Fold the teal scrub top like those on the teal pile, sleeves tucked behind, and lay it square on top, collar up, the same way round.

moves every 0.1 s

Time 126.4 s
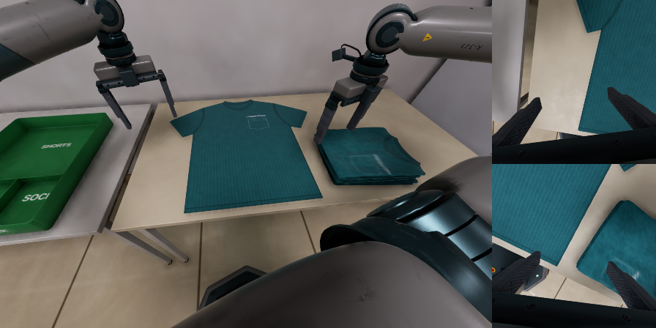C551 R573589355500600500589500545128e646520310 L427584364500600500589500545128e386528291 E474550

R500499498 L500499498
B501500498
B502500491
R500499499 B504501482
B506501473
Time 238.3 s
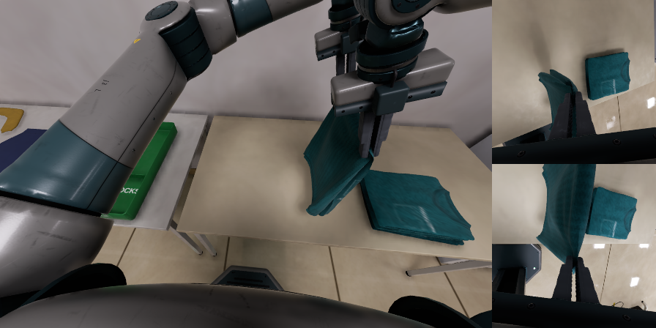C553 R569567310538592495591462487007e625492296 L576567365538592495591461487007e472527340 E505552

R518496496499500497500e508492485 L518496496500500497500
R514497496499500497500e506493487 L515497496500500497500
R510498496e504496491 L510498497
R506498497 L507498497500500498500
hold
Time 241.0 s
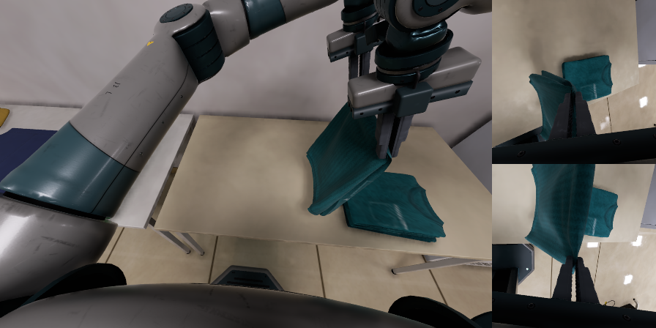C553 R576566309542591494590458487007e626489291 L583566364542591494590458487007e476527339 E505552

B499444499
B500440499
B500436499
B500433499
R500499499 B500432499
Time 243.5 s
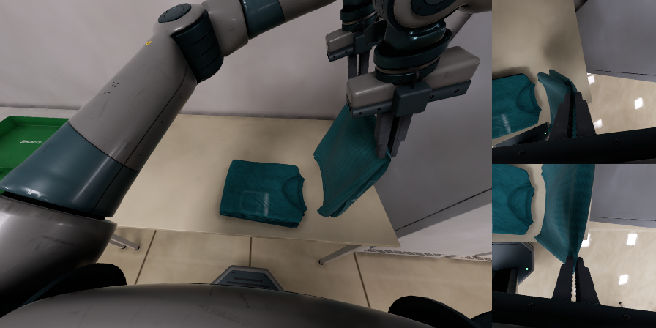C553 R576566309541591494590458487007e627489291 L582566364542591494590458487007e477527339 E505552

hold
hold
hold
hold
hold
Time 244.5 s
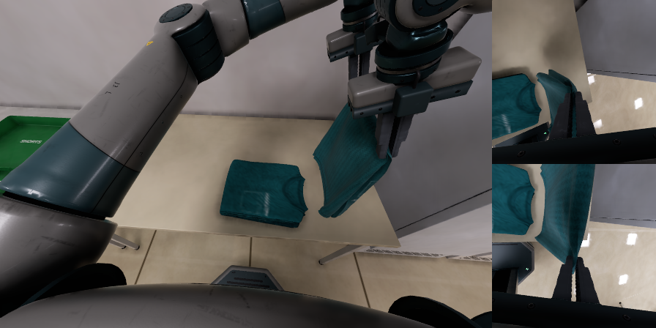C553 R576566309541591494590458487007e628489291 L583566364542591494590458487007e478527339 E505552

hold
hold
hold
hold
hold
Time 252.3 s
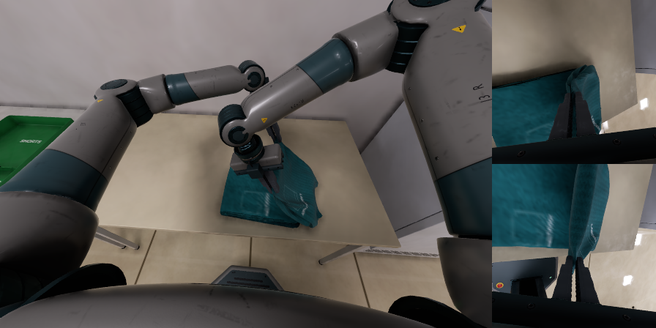C553 R525619316542590494590457487007e571519332 L534619371542591494590458487007e426561344 E505552

R476520502e475518506 L476520502
R476521502e475518505 L476520502
R476521502e474517504 L476520502
R476521502 L476521502
R476520502 L476520503
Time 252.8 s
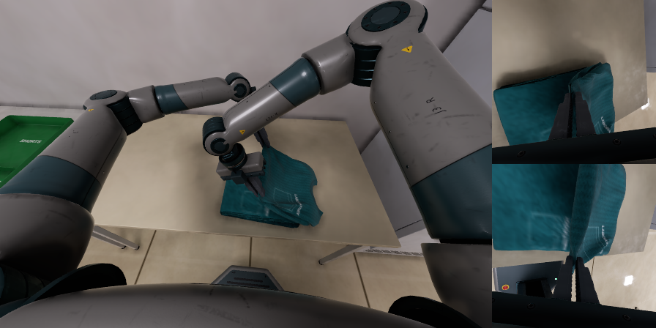C553 R515629318542590494590457487007e560527334 L523628373542591494590458487007e418567341 E505552

R477520502 L477520502
R477520502 L477520502
R477520502 L477520502
R477520502 L476521502
R476521502 L476520503
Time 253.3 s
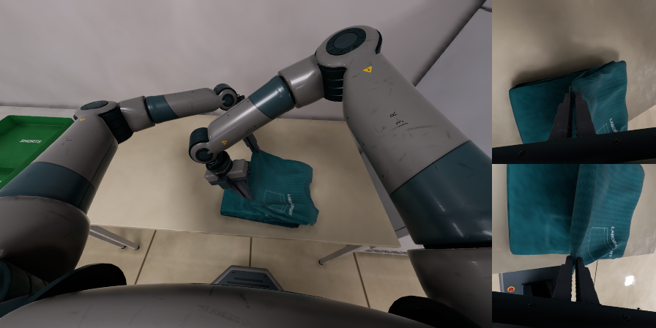C553 R505638319542590494589457487007e549535335 L513638374542591494590458487007e410572338 E505552

R477521503 L477520503e484508492
R477521502 L477520503
R477520502 L477520502
R478519502e483527498 L478519502
R480518502e486531499 L480518501
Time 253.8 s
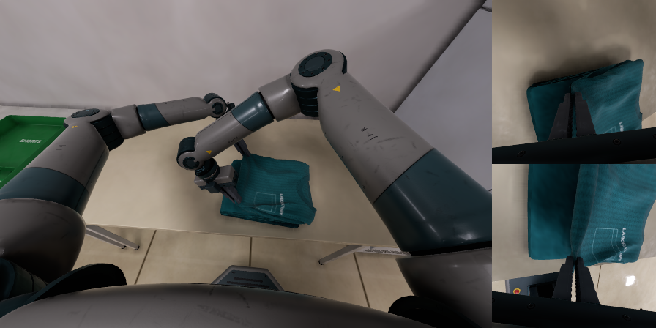C553 R495647320542590494589457487007e540544334 L503646375542590494590457487007e403576334 E505552

R483516502e489529498 L482516502e494507496
R485514501e489522497 L485514501e493507495
R488510501e490518497 L488511501
R490508500e495518498 L490508500
R493506499e499518499 L493505500
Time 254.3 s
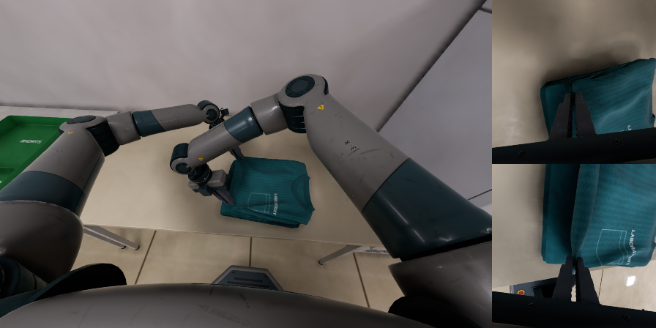C553 R489653321542590494589457487007e536554333 L497653376542590494590457487007e400578332 E505552

R496504499e500518499 L496503499
L499500500
hold
hold
hold
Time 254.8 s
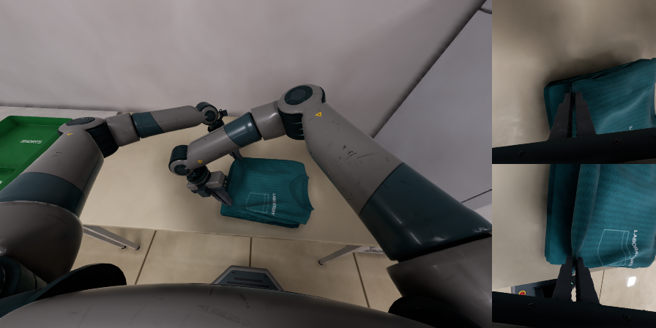C553 R487655321542591494590458487007e536558333 L495654376542591494590458487007e399579331 E505552

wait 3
R502499499 L503499498
hold
hold
L501499499
hold
hold
R500500499 L500499499
R499501499 L498500499
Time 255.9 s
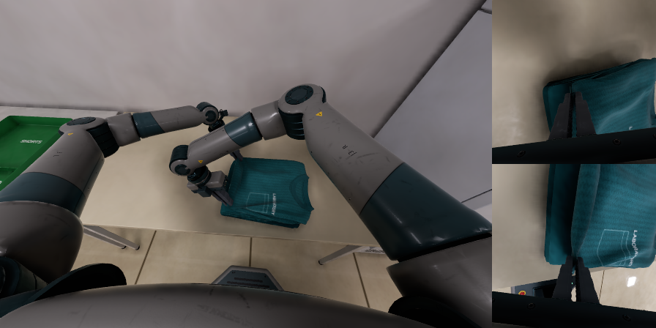C553 R488655321542591494590458487007e537558333 L496655376542591494590458487007e400579332 E505552

R496503499 L496502500
R494504500 L494504500
R492505500 L493505500
R492507500 L491507500
R492508500 L491508500
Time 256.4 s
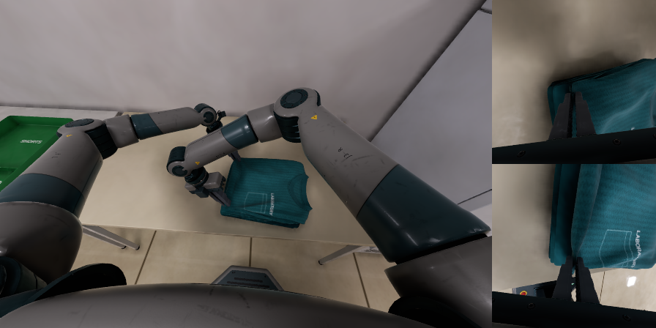C553 R485657322542591494590457487007e534560332 L493656377542591494590457487007e398580331 E505552

R492508500 L491509500
R493508500 L493508500
R493508500 L494507500
R495506499 L495506499
R497505499500500501506 L495506499500500501506
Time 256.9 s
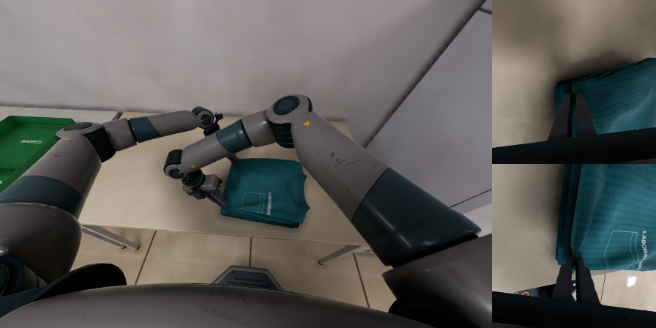C553 R482660322542590494589457487008e530563331 L491659377543590494589457487008e396582329 E505552

R498503500 L495506499500500502500
R498502500500500503510 L496505500501500504511
R496500500501500505500 L497501500501500505500
R495499499502500507508 L497498499501500507508
R495498500502500508500 L495498499501500509500
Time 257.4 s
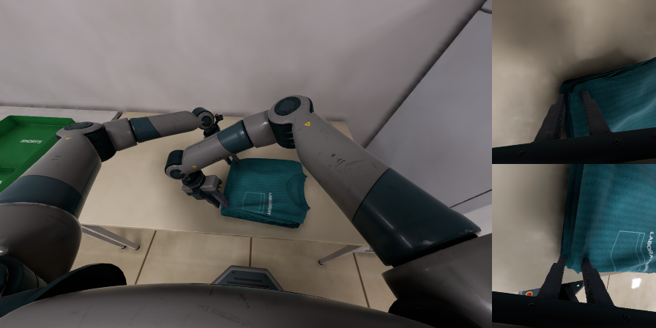C553 R481661322539592494591461487032e532564331 L489661377539592494591460487032e397581330 E505552

R495498500501500509500 L495497500502500509500
R496497500501500508500 L496497500502500508500
R498497499501500507500 L498497500501500507500
hold
R500499499500500503503 L500498499500500503503
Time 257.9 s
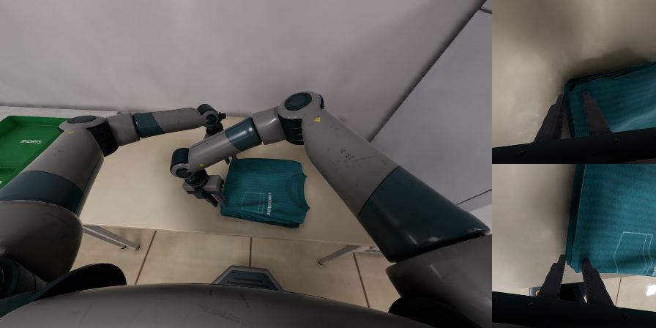C553 R479661322529596496595471486032e537562333 L487660377529596496595471486032e400578332 E505552

R500499499500500501500
hold
hold
hold
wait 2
R501498499 L500498499
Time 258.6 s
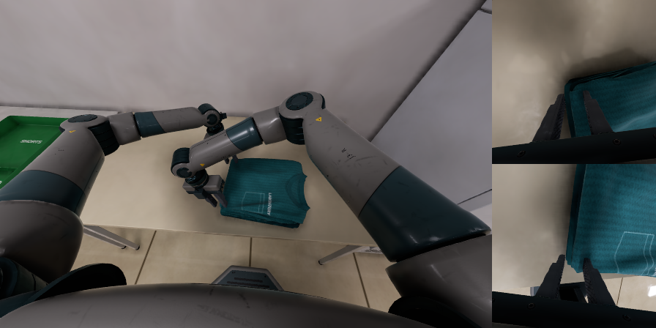C553 R478660322527596496595472486035e538562333 L487660378527596496595473486035e400578332 E505552

R501497499 L500496499
R501495499 L500494499
R501493499 L501493499
R501491499 L501491498
R502490499 L500490498
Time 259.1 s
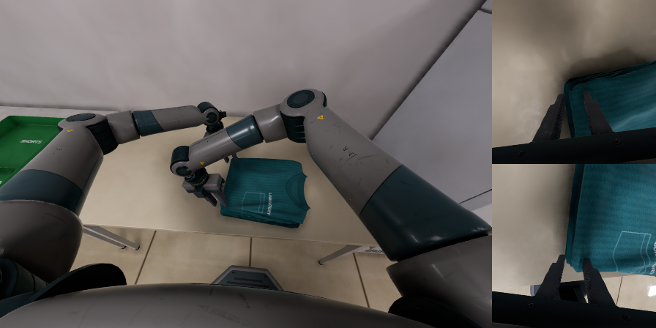C553 R478658322527596496595472486035e538561333 L487658377527596496595473486035e400577332 E505552

R502488499 L499488498
R503486499500500501500 L499486499
R504485499 L499484499501500501500
R506484499500500502500 L499483498
R508483498500500502507 L498482497500500502507
